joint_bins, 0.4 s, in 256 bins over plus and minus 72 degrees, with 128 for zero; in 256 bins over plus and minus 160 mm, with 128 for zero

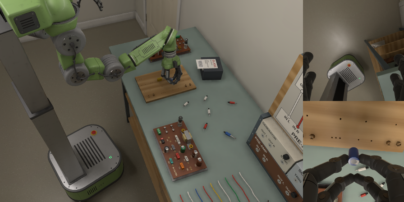R joints 6 -4 60 53 38 -138 50, 519 -308 109, -3 -25 -97, 99 -15 1, 13, tips 18 -14 146, 18 15 146, -18 6 146, -18 -5 146. L joints 35 -12 97 24 126 140 -125, 440 448 190, 0 0 -100, 80 -60 0, 126, tips 18 74 147, 18 -74 147, -18 -74 147, -18 74 147. Torso joints 796. Base. Camera -131 -1034 1124, 37 52 -77, 81 -58 -1

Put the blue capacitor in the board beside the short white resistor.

153 122 139 126 134 119 140 0 128 128 128 128 128 128 128 128 128 128 128 128 128 128 128 128 128 128 128 255 128 128 128 128 128 128 128 128 128 128 128 128 128 128 128 128
